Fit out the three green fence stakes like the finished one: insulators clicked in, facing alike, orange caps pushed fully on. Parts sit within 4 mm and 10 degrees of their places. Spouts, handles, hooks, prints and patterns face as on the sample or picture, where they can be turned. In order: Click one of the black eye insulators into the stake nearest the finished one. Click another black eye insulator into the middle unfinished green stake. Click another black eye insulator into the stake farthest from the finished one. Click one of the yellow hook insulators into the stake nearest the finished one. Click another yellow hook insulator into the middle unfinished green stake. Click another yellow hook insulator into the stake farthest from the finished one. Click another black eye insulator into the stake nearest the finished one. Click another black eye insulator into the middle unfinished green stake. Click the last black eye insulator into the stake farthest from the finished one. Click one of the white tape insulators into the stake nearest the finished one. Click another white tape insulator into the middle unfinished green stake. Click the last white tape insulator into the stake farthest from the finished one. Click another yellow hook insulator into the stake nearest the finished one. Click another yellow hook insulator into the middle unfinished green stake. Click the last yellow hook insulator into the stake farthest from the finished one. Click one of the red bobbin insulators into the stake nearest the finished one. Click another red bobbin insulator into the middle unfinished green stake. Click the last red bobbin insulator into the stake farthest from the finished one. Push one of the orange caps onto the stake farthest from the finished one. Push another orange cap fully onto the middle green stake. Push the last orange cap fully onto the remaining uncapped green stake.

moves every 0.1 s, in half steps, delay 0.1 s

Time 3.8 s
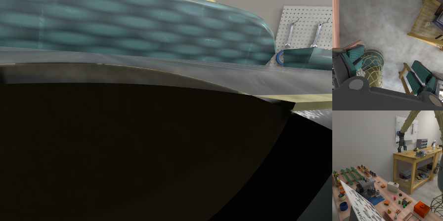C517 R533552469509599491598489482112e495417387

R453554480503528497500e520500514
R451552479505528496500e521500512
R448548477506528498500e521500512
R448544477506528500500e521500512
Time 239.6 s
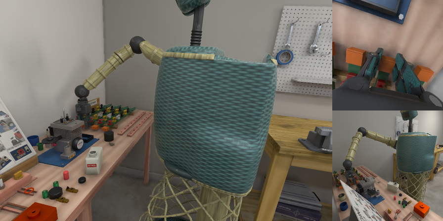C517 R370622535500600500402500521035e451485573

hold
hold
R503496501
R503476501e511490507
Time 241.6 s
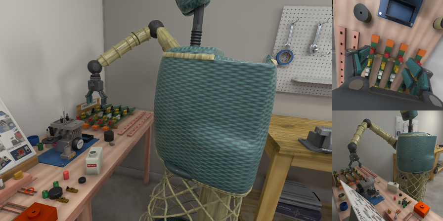C517 R391582538500600500402500521091e480457581

hold
hold
hold
hold
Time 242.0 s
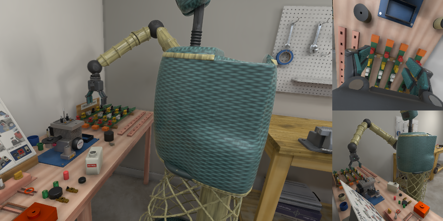C517 R391582538500600500402500521090e480457581

hold
hold
hold
hold
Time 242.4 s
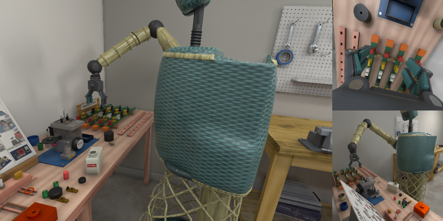C517 R391582538500600501402500521090e480457581

done
